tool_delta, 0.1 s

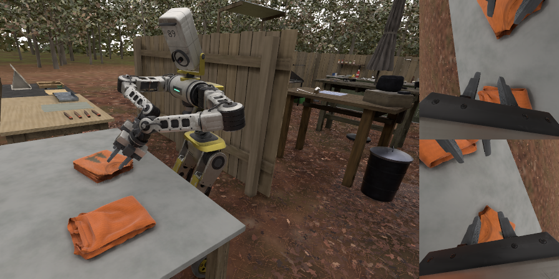R -360 408 909, -58 75 -30, -75 -64 -16, 38. L -333 407 784, -65 76 3, 75 64 16, 38. Base. Camera 1347, 2 35 94, 100 -6 0

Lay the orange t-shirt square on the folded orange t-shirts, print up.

R500500500500500500500 L500500500500500500500 B508500564
